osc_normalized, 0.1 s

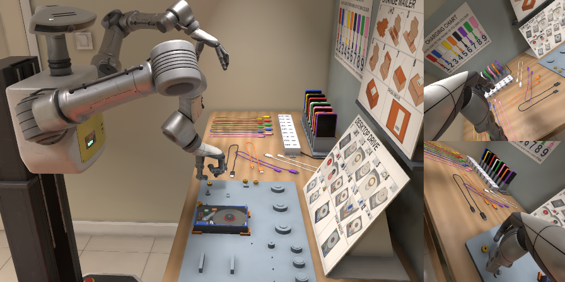R 484 41 44, 2 1 -100, 87 49 2, 11, tips 17 32 122, 18 70 123, 7 47 79, -11 43 71. L 451 419 336, 0 0 -100, -100 0 0, 104, tips 9 10 133, 25 -112 135, 6 -113 135, -11 -113 131. Base. Camera 605 -1133 662, -9 92 -38, 100 9 -2

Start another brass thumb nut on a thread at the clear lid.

[-0.008, 0.012, -0.031, 0.000, 0.000, 0.000, 0.84, 0.000, 0.000, 0.000, 0.000, 0.000, 0.000, 0.000, 0.000, 0.000, 0.000, 0.000, 0.000, 0.000, 0.000, 0.000, 0.000, 0.000, 0.000, -1.00, 0.000, 0.000, 0.000, 0.000, 0.000, 0.000, 0.000, 0.000, 0.000, 0.000, 0.000, 0.000, 0.000, 0.000, 0.000]
